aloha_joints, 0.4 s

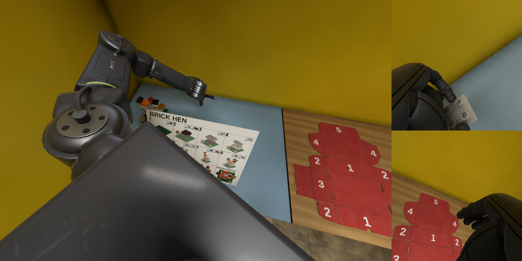R joints -3 115 17 120 -85 58 -140, 461 -332 1290, 0 0 -100, 100 0 0, 81, tips 13 -10 103, 18 89 104, 3 90 105, -11 90 102, -24 88 86. L joints 78 60 -117 102 29 -57 109, 512 346 932, 2 -3 -100, -83 -56 0, 17, tips 14 -19 91, 14 -59 91, 5 -38 54, -9 -35 48, -18 -35 44. Torso joints 867. Base. Head 40 61. Camera 103 42 1519, 36 31 -88, 65 -76 0
[1.368, 1.050, -2.036, 1.778, 0.515, -1.001, 1.894, 0.21, 0.014, -0.019, 0.091, 0.014, -0.059, 0.091, 0.005, -0.038, 0.054, -0.009, -0.035, 0.048, -0.018, -0.035, 0.044, -0.051, 2.003, 0.289, 2.089, -1.484, 1.021, -2.436, 1.00, 0.013, -0.010, 0.103, 0.018, 0.089, 0.104, 0.003, 0.090, 0.105, -0.011, 0.090, 0.102, -0.024, 0.088, 0.086, 0.867, 0.000, 0.000, 0.000, 0.705, 1.070]

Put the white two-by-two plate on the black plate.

[1.470, 1.495, -2.040, 2.031, 0.534, -0.882, 1.619, 0.02, 0.014, -0.022, 0.089, 0.015, -0.054, 0.090, 0.005, -0.037, 0.055, -0.009, -0.035, 0.048, -0.018, -0.035, 0.043, -0.053, 2.004, 0.290, 2.088, -1.483, 1.021, -2.437, 1.00, 0.013, -0.010, 0.103, 0.018, 0.089, 0.104, 0.003, 0.090, 0.105, -0.011, 0.090, 0.102, -0.024, 0.088, 0.086, 0.866, 0.000, 0.000, 0.000, 0.704, 1.069]
